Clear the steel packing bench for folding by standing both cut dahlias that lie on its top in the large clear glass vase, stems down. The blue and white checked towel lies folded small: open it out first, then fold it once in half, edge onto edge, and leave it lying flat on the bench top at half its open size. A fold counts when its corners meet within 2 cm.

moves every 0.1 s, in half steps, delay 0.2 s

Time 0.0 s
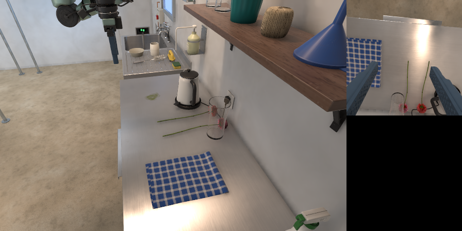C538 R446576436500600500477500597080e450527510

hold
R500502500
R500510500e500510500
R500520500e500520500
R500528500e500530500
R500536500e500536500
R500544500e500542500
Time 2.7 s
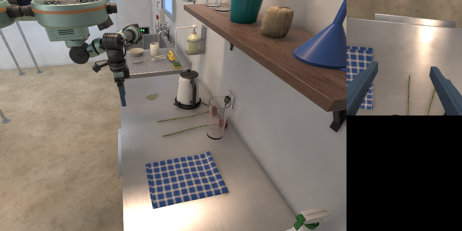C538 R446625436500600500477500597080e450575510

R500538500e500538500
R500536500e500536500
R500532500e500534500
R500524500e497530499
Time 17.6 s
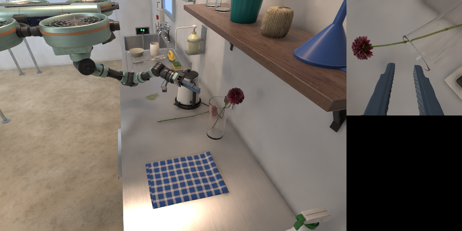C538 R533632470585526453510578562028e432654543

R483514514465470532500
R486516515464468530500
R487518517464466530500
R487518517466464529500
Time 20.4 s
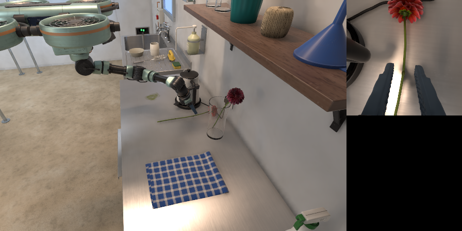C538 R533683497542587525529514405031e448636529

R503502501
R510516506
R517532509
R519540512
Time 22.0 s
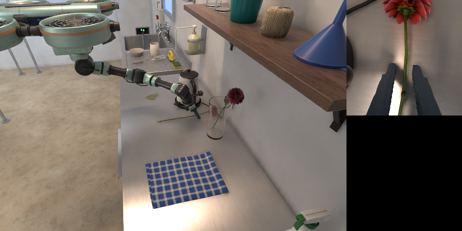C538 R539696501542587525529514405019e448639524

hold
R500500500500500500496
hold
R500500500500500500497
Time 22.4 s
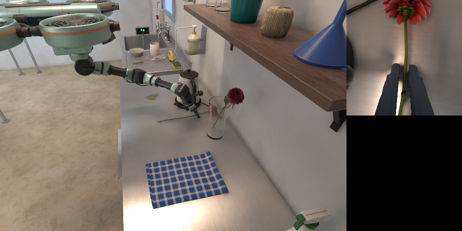C538 R539696501542587525529514405009e448639524

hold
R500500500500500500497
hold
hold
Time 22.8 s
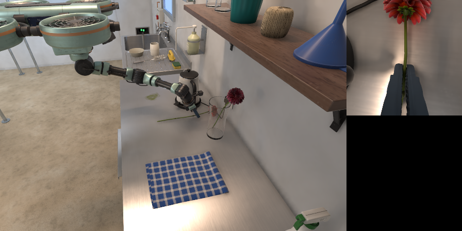C538 R539696501542587526529514405004e448639524

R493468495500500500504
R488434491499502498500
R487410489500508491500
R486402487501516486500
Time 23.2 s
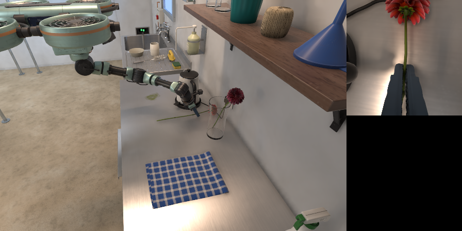C538 R538691500543587525529513405004e448638525

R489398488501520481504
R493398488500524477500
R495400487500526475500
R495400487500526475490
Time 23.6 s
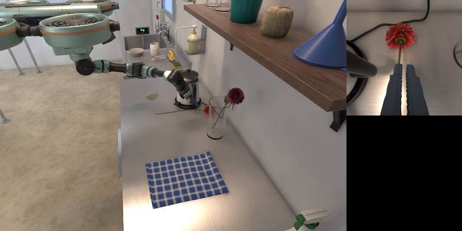C538 R535670498556581519518511402002e446633535

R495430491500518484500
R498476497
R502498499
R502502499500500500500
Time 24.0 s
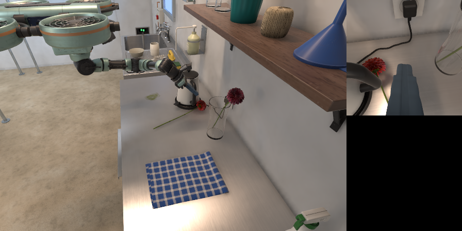C538 R534652496569571509504509400000e443629544

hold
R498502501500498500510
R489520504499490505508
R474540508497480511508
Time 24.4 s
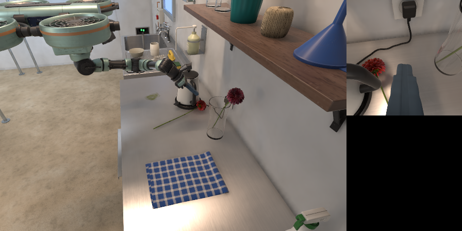C538 R534652496569571509504509401000e443629544

R467554510495472512500
R463562512495468515507e503510489
R461564513494466517500e505496493
R461562513494466517507e505496493
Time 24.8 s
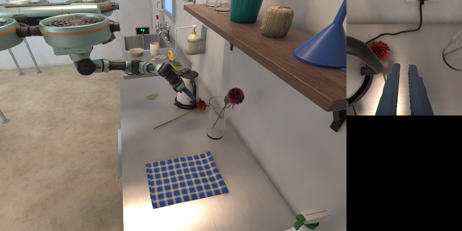C538 R529662497562577518520507402018e443632542

R460562511495468515500e505496493
R462562510495468515505e504500491
R467554510496472514500e504500491
R472544507495478512500e503500494
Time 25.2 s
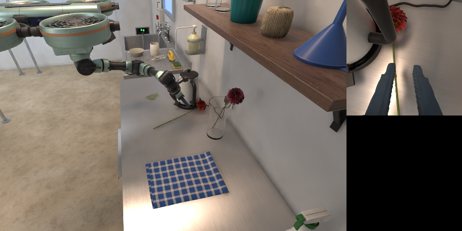C538 R520675500546584528543507410031e444632541

R484524504497486506500e502498496
R494508501
hold
hold
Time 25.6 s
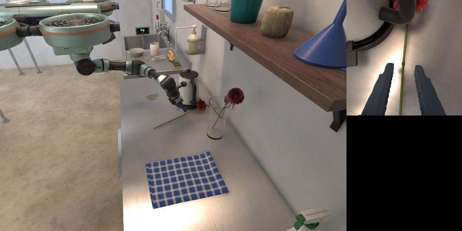C538 R515683501536588532555508417031e445632539

R517508509508500509496
R536516519517500518493
R547522526520500523495
R546526529519500521496
R533532530514500513500
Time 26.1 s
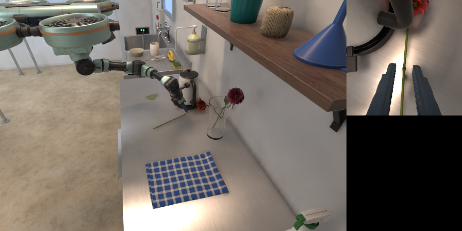C538 R519685503530588537554517418024e448630534

R522536527507500505493
R512536521
R507530512
R504516507
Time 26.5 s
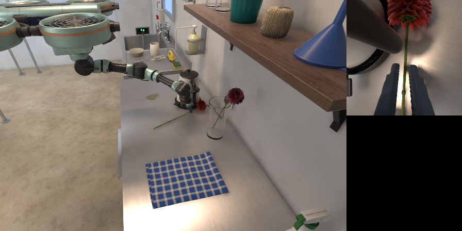C538 R526692510519586547552531420013e451629521

hold
R500500500
R500500500500500500495
hold
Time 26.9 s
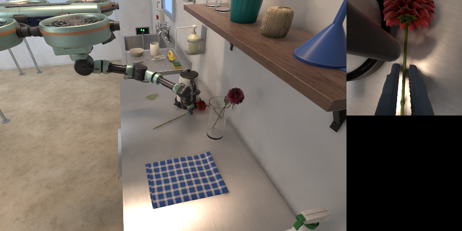C538 R527696511520586547552531420013e451630520

R500500500500500500497
hold
hold
hold
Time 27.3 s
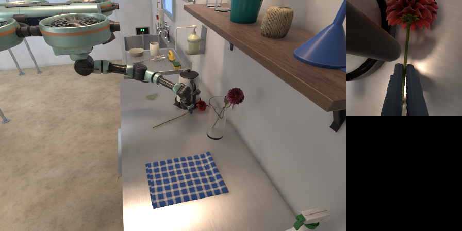C538 R527696511520586547552531420004e451630520

R500500500500500500497
R500500500500500500504e496516498
Re494528494
Re494526494
R501498497e495520491
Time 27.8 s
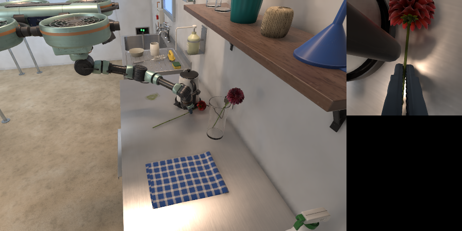C538 R527696511520586546552531420004e451632520

R502490476e503500477
R503482450e511480459
R506472434502502499500
R510466432501506497500
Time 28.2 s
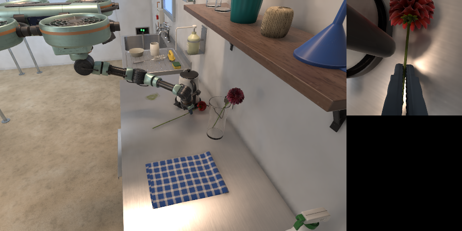C538 R528694508520586547552531420004e450635517

R510456446501516490500
R510444465503524485500
R507438480503528482500e496504553
R507438484503530482500e494502554
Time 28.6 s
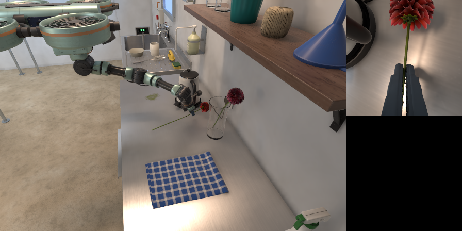C538 R530686495528584546546530417004e452631510

R507440484503530482500
R509440483503530482500
R508440482503530482500
R506440483503530482500
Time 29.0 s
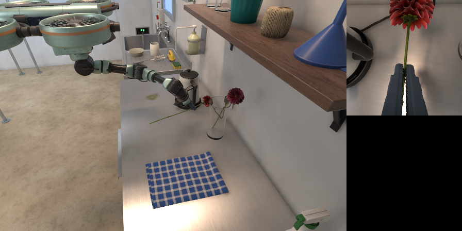C538 R531672491549578539530527409004e451630522

R506440483503530482500
R508440482503530482500
R507438480502530480500
R505438481502530480500
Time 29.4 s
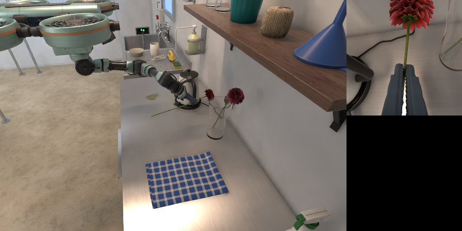C538 R533659487568568527512526404004e449627531

R505438481503530482500
R505438481503530482500
R504438479503530482500
R504438479502530480500
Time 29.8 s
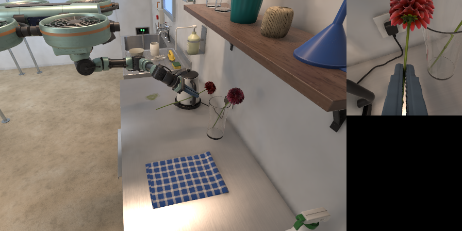C538 R534645482581557512494528404004e447624539

R502438480502530480500
R502438480503530482500
R501438478503530482500
R503438477502532480500
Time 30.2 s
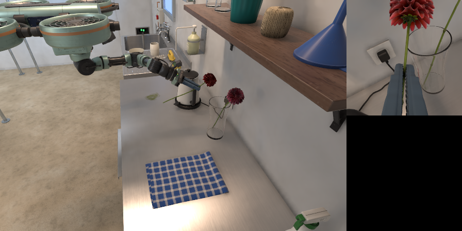C538 R535631478589545493477533408004e443621546

R502440471502532480500
R502440464503530482500
R504442454503530482500
R505444444502530480500
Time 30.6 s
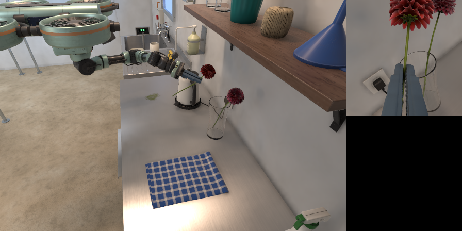C538 R535618472591532473461540417004e440619551

R506446434502530480500
R507450424503530482500
R507450415503530482500
R507452408502530480500e521464460
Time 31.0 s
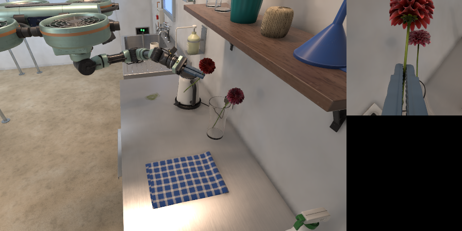C538 R536606459586520453450548428004e441615550

R508452405504530479500
R507454408503530482500
R505464428503524485500
R503474450503518489500
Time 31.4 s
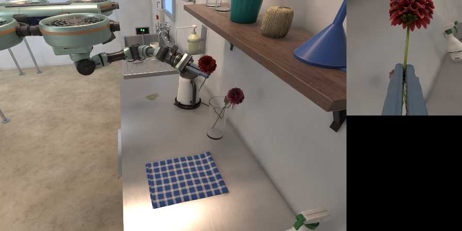C538 R538595439575510435442558443004e446607541

R502480460502514492500
R501480458500514493500
R503480461500512493500e498456464
R505478469500508493500e507494468
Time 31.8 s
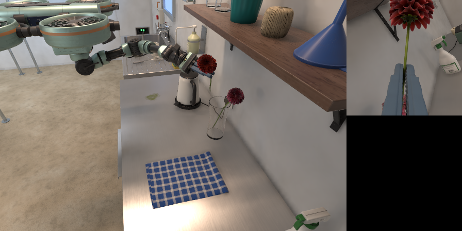C538 R539589427566506425440564452004e448597532

R504482470501510495500e515536473
R502486471501510495500e520552470
R501490474500510493500e517546469
R500494484e508526482
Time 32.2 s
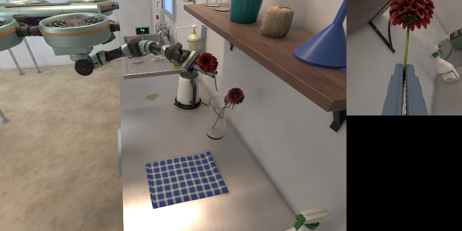C538 R540585420560503420440567457004e450595525

hold
hold
hold
R511514519490496503500
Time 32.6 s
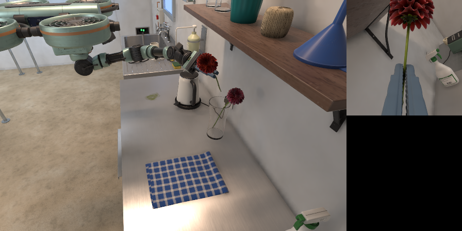C538 R540584417558502418440569459004e452602521

R521530536479490507500
R526540550473486509500
R527542556469486511500
R531544563468484513500
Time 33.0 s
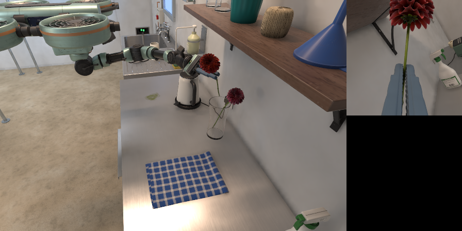C538 R543588422562495422440562449004e451603524

R534546564468482513500
R533548562469484511500
R532548560469484511500
R529546559468484512500
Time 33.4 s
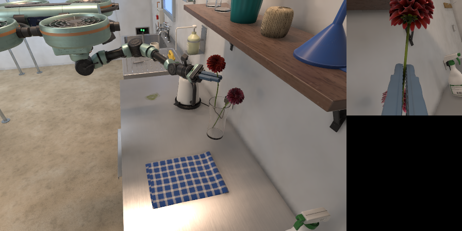C538 R549598436572484432443542429004e449598529

R529546559468484512500
R530546561467484510500
R531548563468482512500
R530548561469484511500
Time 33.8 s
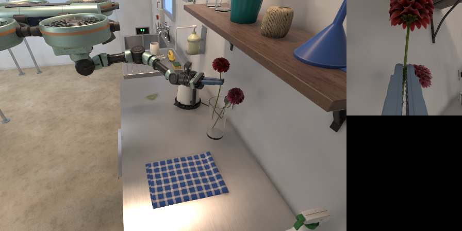C538 R556608449581475446449518416004e450609533

R530548561469484511500
R529550562468484512500
R528548560469484511500
R525542552473486509500
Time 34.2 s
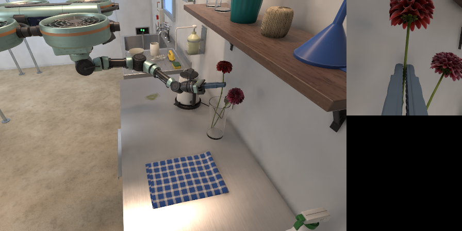C538 R563619463589471464460492409004e449621533

R521534541477488508500
R511520524
R502506508496498500500e501498497
hold
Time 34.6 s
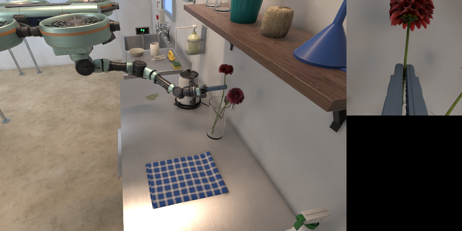C538 R567628473593472478470472409004e449630531

hold
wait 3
R502498499
hold
hold
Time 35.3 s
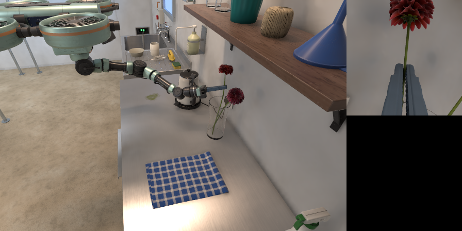C538 R568628474593471478470472409004e449629531

hold
R497500499500500500524
hold
R497502502
R493504504
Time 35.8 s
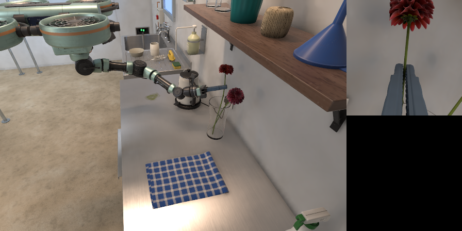C538 R568627473593471478470472409006e449629531

R478508506
R461512508
R447516512
R440516516
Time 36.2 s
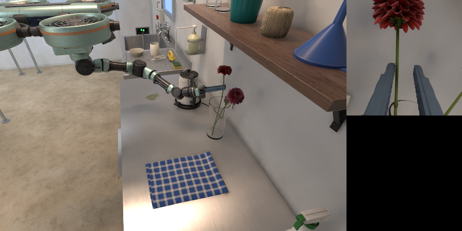C538 R565628474593471478470472409028e448630533

R445516513
R458512510
R477506504
R494502501
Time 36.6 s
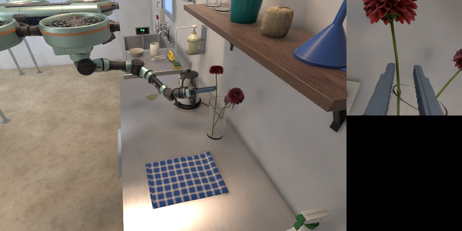C538 R553632477593472478470471409028e442633543

hold
hold
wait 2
R487510489504510507503
R473518476509518511506
